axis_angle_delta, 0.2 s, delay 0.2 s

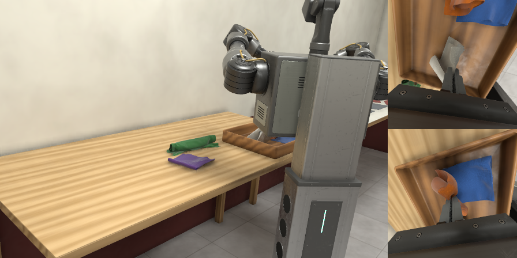R 563 -131 909, 17 15 -97, -75 -63 -22, 2. L 438 10 909, 11 9 -99, -76 -64 -14, 3. Base. Camera -1130 576 1346, 95 -13 -28, -12 -99 7

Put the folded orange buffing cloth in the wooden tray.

right position: -0.9 -0.8 -0.9; rotation: 0.65 -0.75 -0.15 1.3; gripper: 0.0
left position: -0.8 -0.7 -1.1; rotation: 0.81 -0.58 0.01 0.7; gripper: 0.0
base: 0.0 0.0 0.0
